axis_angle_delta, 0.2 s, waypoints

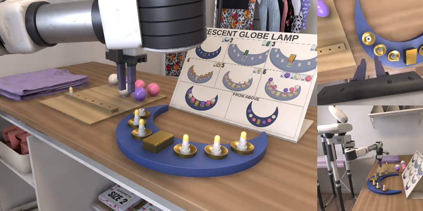R 575 -27 123, 0 0 -100, 3 -100 0, 24. Base. Camera 72 -578 337, 71 61 -34, 66 -75 1

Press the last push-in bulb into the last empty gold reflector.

position: 0.6 5.4 0.4; rotation: 0.29 0.31 -0.91 0.6
base: 0.0 0.0 0.0
